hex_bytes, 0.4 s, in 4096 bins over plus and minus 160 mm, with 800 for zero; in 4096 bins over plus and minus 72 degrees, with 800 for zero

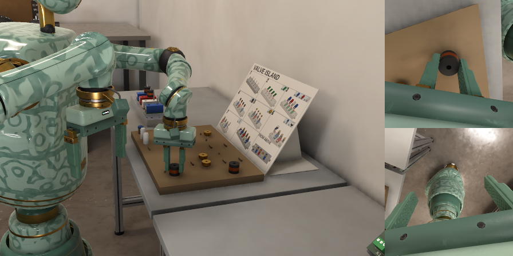R -177 339 728, 0 100 0, -55 0 -83, 110. L -38 496 1037, 0 100 -1, -98 0 20, 30. Base. Camera 520, 1 34 94, 100 -3 0

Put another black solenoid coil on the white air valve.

8008008008008008000006B888D5977FD7F3797FFC800800800
